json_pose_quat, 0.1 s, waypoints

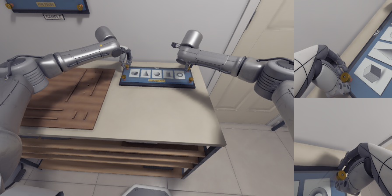R 823 -171 48, 0 -1 -100, 86 -51 1, 28, tips 15 29 134, 26 73 135, 7 72 135, -11 45 63. L 804 213 49, -1 0 -100, -94 33 1, 28, tips 15 -29 134, 26 -73 135, 6 -73 135, -11 -44 66. Base. Camera 135 10 508, 66 7 -75, 11 -99 0
{"right": {"position": [0.823, -0.171, 0.048], "rotation": [0.006, 0.869, 0.495, -0.001], "gripper": 0.028, "thumb": [0.015, 0.029, 0.134], "index": [0.026, 0.073, 0.135], "middle": [0.007, 0.072, 0.135], "ring": [-0.011, 0.045, 0.063]}, "left": {"position": [0.804, 0.213, 0.049], "rotation": [0.004, 0.579, -0.816, -0.001], "gripper": 0.028, "thumb": [0.015, -0.029, 0.134], "index": [0.026, -0.073, 0.135], "middle": [0.006, -0.073, 0.135], "ring": [-0.011, -0.044, 0.066]}, "base": [0.000, 0.000, 0.000]}

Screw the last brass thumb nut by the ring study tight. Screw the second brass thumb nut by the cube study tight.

{"right": {"position": [0.824, -0.173, 0.048], "rotation": [0.000, 0.599, 0.801, 0.001], "gripper": 0.029, "thumb": [0.015, 0.028, 0.134], "middle": [0.007, 0.073, 0.135], "ring": [-0.011, 0.043, 0.070]}, "left": {"position": [0.805, 0.210, 0.048], "rotation": [0.003, 0.855, -0.518, -0.001], "gripper": 0.029, "thumb": [0.015, -0.028, 0.134], "middle": [0.007, -0.074, 0.135], "ring": [-0.011, -0.043, 0.071]}, "base": [0.000, 0.000, -0.001]}
